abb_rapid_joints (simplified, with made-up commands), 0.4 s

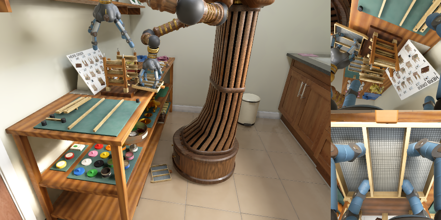R joints 8 69 -95 110 62 -95 70, 487 149 869, 12 -3 -99, 84 53 9, 95, tips 0 -58 178, 58 2 178, 3 57 178, -57 -3 178. L joints 66 90 -71 97 103 -98 -91, 674 405 1181, 5 -25 -97, 56 81 -18, 180, tips 0 100 179, 146 0 157, 0 -99 179, -145 0 158. Torso joints 334. Base. Camera 427 1475 1302, -3 -90 -44, -100 4 0
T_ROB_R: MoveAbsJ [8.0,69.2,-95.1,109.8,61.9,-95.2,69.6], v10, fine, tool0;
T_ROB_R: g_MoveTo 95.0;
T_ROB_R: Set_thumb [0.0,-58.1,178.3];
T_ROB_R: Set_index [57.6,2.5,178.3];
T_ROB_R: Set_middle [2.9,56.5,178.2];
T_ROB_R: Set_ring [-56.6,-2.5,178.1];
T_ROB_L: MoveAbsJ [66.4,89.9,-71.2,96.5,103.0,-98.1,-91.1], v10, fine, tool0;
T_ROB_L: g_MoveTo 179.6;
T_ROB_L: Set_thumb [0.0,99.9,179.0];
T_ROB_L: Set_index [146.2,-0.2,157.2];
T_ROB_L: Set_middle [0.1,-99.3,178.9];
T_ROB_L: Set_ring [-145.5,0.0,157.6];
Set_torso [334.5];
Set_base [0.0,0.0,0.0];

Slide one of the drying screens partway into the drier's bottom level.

T_ROB_R: MoveAbsJ [9.2,70.0,-90.6,108.5,70.0,-95.7,66.1], v100, fine, tool0;
T_ROB_R: g_MoveTo 79.7;
T_ROB_R: Set_thumb [0.0,-47.4,175.8];
T_ROB_R: Set_index [42.6,-9.7,174.3];
T_ROB_R: Set_middle [-8.7,42.6,174.3];
T_ROB_R: Set_ring [-43.6,8.9,175.0];
T_ROB_L: g_MoveTo 179.8;
T_ROB_L: Set_thumb [0.0,99.8,179.0];
T_ROB_L: Set_index [146.1,-0.2,157.3];
T_ROB_L: Set_middle [0.1,-99.7,178.8];
T_ROB_L: Set_ring [-145.5,0.0,157.5];
